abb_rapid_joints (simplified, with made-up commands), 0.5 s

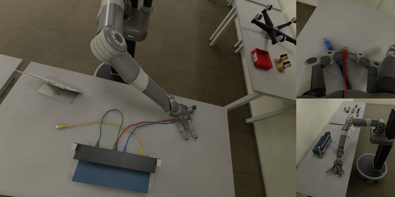R joints -3 81 50 89 -20 5 20, 522 561 12, 2 75 -66, 99 7 11, 9, tips 0 -18 158, 30 124 157, 0 14 160, -30 124 158. Torso joints 767. Base. Camera 801 163 820, -42 12 -90, -11 98 18
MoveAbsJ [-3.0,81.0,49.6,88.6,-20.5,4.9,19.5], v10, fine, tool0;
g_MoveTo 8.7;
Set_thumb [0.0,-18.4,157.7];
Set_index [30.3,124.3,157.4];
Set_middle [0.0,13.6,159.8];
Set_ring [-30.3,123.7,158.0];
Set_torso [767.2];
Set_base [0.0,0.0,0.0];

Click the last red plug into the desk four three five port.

MoveAbsJ [-2.9,81.3,49.9,88.3,-20.6,5.4,19.3], v10, fine, tool0;
g_MoveTo 0.0;
Set_thumb [0.0,-1.4,147.7];
Set_index [30.3,108.8,169.7];
Set_middle [0.0,-13.7,142.6];
Set_ring [-30.3,113.2,165.9];
